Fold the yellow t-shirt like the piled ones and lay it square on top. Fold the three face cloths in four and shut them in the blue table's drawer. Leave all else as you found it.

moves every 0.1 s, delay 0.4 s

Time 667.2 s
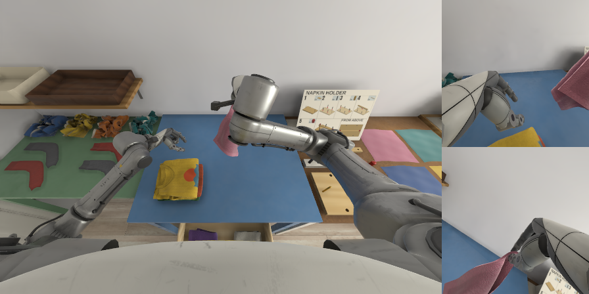C555 R514585360500593537500463593000t517542633i518558634m507548568r489547560e586597318 L456640354564576500500500400019t515474634i517425636m507453580r489456571e381625253 E500554

R502500499500501500500t501514495
Rt501514495 L502499499
Rt501514495
Rt501514495
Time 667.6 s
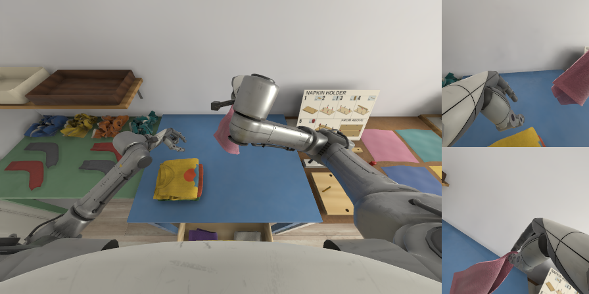C555 R514585360500593537500463593000t517542633i518558634m507548568r489547560e586597318 L456640354564577500500500400019t515474634i517425636m507453580r489456571e381625253 E500554

Rt501514495
Rt501514495
Rt501514495
Rt501514495
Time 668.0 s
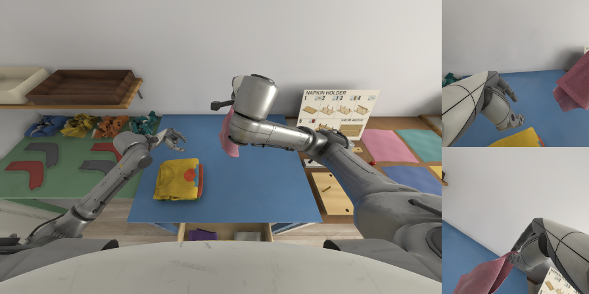C555 R514585360501593537500463593000t517542633i518558634m507548568r489547560e586597318 L456640354564577500500500400019t515474634i517425636m507453580r489456571e381625253 E500554

Rt501514495
Rt501514495
Rt501514495
Rt501514495
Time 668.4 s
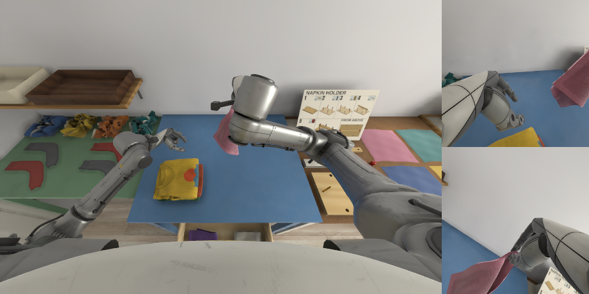C555 R514585360501593537500463593000t517542633i518558634m507548568r489547560e586597318 L456640354564577500500500400019t515474634i517425636m507453580r489456571e381625253 E500554

Rt501514495
Rt501514495
Rt501514495
Rt501514495
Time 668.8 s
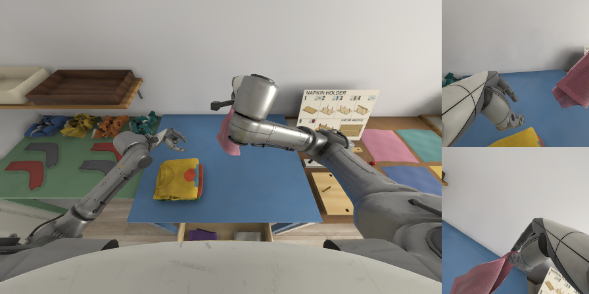C555 R514585360501593537500463593000t517542633i518558634m507548568r489547560e586597318 L456640354564577500500500400019t515474634i517425636m507453580r489456571e381625253 E500554

Rt501514495
Rt501514495
Rt501514495
Rt501514495 B498499500
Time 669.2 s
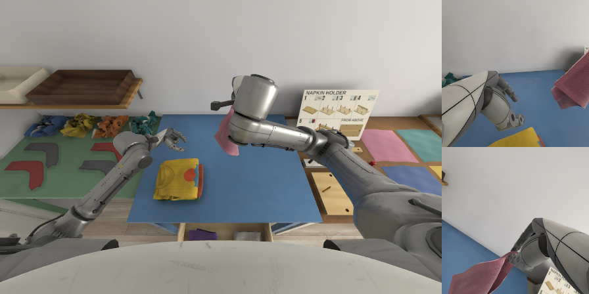C555 R514585360501593537500463593000t517542633i518558634m507548568r489547560e586597318 L456640354564577500500500400019t515474634i517425636m507453580r489456571e381625253 E500554

Rt501514495 B491496500
Rt501514495 B481491500
Rt501514495 B469486500
Rt501514495 L503496495 B458482501
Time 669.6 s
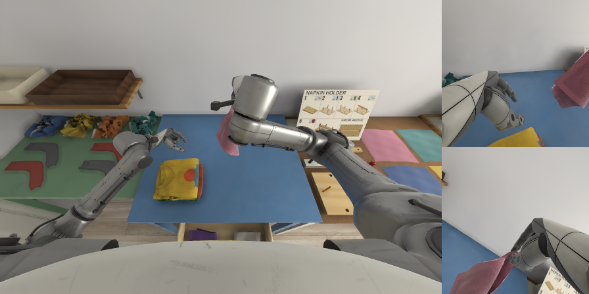C555 R514585360501593537500463593000t517542633i518558634m507548568r489547560e586597318 L456640354564577500500500400019t515474634i517425636m507453580r489456571e381625253 E500554

Rt501514495 B450478501
Rt501514495 B445475501
Rt501514495 B441473500
Rt501514495 B440473501
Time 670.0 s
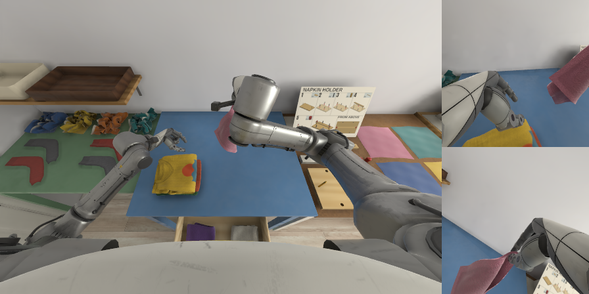C555 R514585359501593537500463593000t517542633i518558634m507548568r489547560e586597319 L457640353564576500500500400019t515474634i517425636m507453580r489456571e381625253 E500554

Rt501514495 B442474501
Rt501514495 B446476501
Rt501514495 B452479500
Rt501514495 B461482500
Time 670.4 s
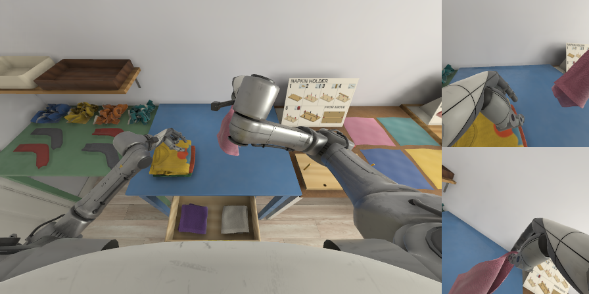C555 R514585360501593537500463593000t517542633i518558634m507548568r489547560e585597321 L456640354564577500500500400019t515474634i517425636m507453580r489456571e380625256 E500554

Rt501514495 B471487500
Rt501514495 B483492500
Rt501514495
Rt501514495
